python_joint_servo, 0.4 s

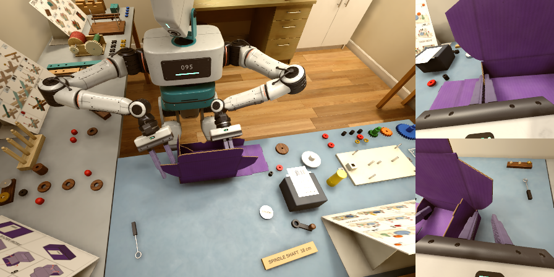R joints 101 49 -100 125 -121 61 -99, 514 -112 77, 61 26 -74, 16 -96 -21, 40. L joints 102 29 -124 133 -158 92 122, 505 141 34, 87 9 -48, 9 -100 -2, 3. Torso joints 231. Base. Camera 880 -29 771, -58 10 -81, 15 99 1
right.servo_j([1.766, 0.861, -1.744, 2.188, -2.119, 1.072, -1.722])
right.gripper.move(0.040)
left.servo_j([1.776, 0.511, -2.171, 2.318, -2.757, 1.603, 2.128])
left.gripper.move(0.003)
torso.move(0.231)
base.move(0.000, 0.000, 0.000)

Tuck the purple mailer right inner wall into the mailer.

right.servo_j([1.742, 0.810, -1.757, 2.179, -2.170, 1.058, -1.695])
right.gripper.move(0.046)
left.servo_j([1.772, 0.516, -2.182, 2.325, -2.799, 1.523, 2.112])
left.gripper.move(0.000)
torso.move(0.229)
